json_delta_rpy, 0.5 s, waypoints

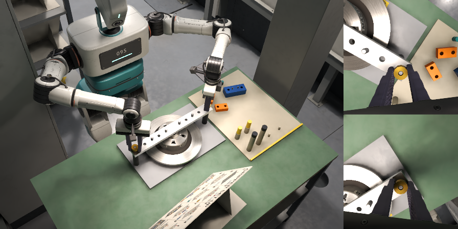R 491 -145 144, 0 0 -100, -62 -78 0, 29. L 475 244 143, 0 0 -100, -67 74 0, 28. Base. Camera 1218 -507 1414, -49 37 -79, 56 83 3

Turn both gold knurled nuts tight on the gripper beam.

{"right": {"position": {"x": 0.0, "y": -0.1, "z": 1.1}, "rotation": {"roll": 0.1, "pitch": 0.1, "yaw": -63.3}, "grip": 0.00}, "left": {"position": {"x": -0.1, "y": 0.0, "z": 1.2}, "rotation": {"roll": -0.1, "pitch": 0.0, "yaw": -63.2}, "grip": 0.00}, "base": {"forward": 0.1, "left": 0.0, "turn_left": 0.0}}
